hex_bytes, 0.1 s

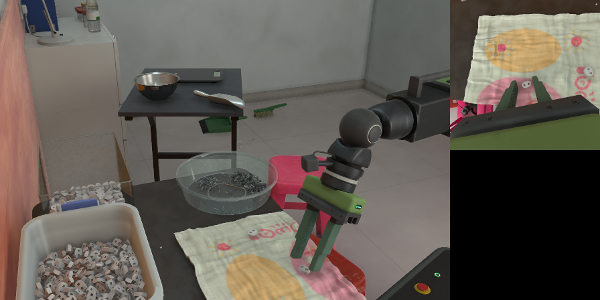R 150 559 713, -35 90 -27, -62 0 79, 36. Camera 593, 0 43 90, 100 0 0

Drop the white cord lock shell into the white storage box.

7FE8008237EE79F7F7ACF
